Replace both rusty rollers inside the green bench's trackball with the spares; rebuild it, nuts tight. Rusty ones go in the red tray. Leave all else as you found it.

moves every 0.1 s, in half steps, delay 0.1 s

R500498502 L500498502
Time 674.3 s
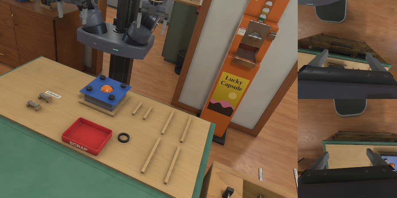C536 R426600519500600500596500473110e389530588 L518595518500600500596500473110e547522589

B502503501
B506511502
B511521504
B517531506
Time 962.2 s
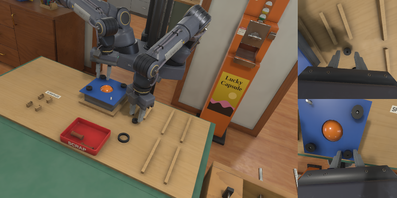C536 R472638465500600500400500501033e415568517 L513648418500600500567500426041e558560475

R502498504500392500467
R500498502500432500500
R500498502500476500500
R502498502
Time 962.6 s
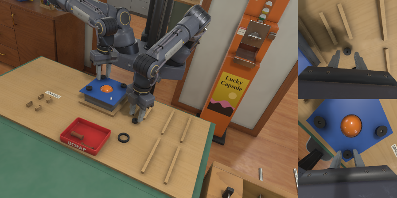C536 R472638465500600500419500442026e413572516 L513648418500600500567500426041e558560475

hold
hold
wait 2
R502500502500550500500e504496498
R502500502500600500500
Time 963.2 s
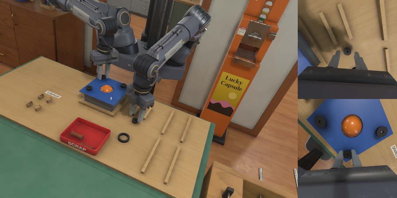C536 R472638465500600500416500446023e413572516 L513648418500600500567500426041e558560475

R502500502500614500500e510476502
R504500502500616500500
R504500502500618500500e514474501
R504500502500616500500
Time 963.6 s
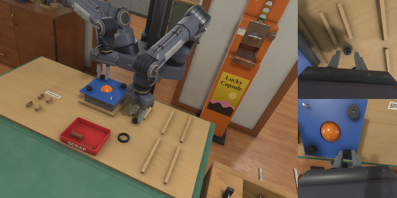C536 R472638465500600500404500529023e415567517 L512648418500600500567500426041e558560475

R504500502500618500500
R504500502500618500500e516476501
R504500500500614500500
R504500500500618500500
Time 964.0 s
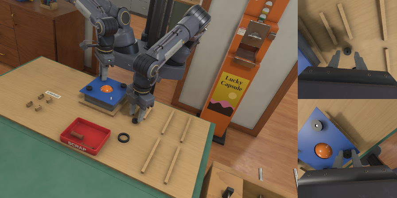C536 R472638465500600500462500592023e418560518 L513648418500600500567500426041e558560475

R504500500500618500500e520474503
R504500500500616498500
R504500500498616500500e518478503
R504500500500616500500
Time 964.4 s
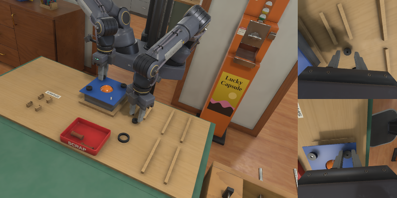C536 R472638465500600500548500588023e422554520 L513648418501600500567500426041e558561475

R504500498500618498500
R504500498498618500500
R504500498498616500500e522480501
R504500498498618500500
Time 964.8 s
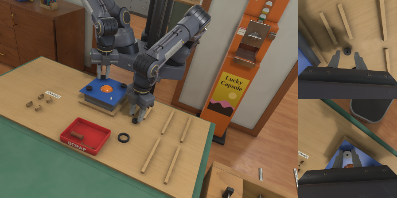C536 R472638465500600500598500518023e428548521 L513648418500600500567500426041e558560475

R504500498498616500500
R504500498498618500500e524480501
R502500498498616500500
R502500498498616500500
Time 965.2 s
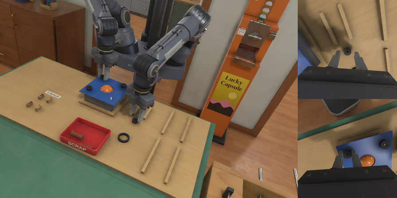C536 R472638465500600501576500435023e433543522 L513648418500600500567500426041e558560475

R502500498498616500500e524484501
R502500498498618500500
R502500500498616500500
R502500500498616500500
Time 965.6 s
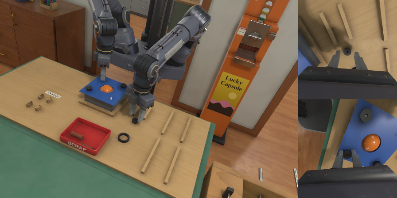C536 R472638465500600500498500400023e438539523 L513648418500600500567500426041e558561475

R502500500500616500500e524488499
R502500500500606502510
R502500500500568502500
hold
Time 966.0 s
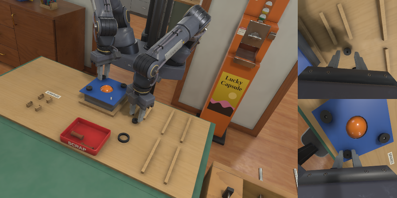C536 R472639465500600500426500433023e444535523 L513648418500600500567500426041e558560475

hold
hold
hold
R502498504500492500500
